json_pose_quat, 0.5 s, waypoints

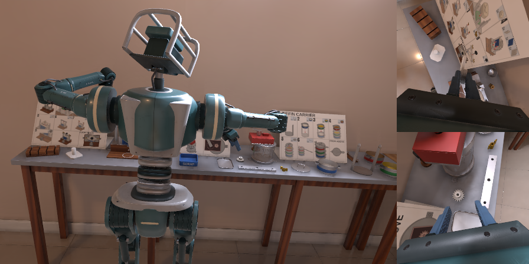R 407 -390 107, 20 -49 -85, -92 -38 0, 56. L 467 361 251, 20 29 -94, 84 -54 1, 13. Base. Camera -962 -107 690, 94 -5 -35, -2 -100 8
{"right": {"position": [0.407, -0.390, 0.107], "rotation": [0.154, 0.800, -0.534, 0.226], "gripper": 0.056}, "left": {"position": [0.467, 0.361, 0.251], "rotation": [0.079, -0.864, -0.470, -0.159], "gripper": 0.013}, "base": [0.000, 0.000, 0.000]}

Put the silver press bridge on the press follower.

{"right": {"position": [0.354, -0.471, 0.082], "rotation": [0.191, 0.699, -0.661, 0.197]}, "left": {"position": [0.516, 0.259, 0.267], "rotation": [0.101, -0.787, -0.591, -0.143], "gripper": 0.008}}
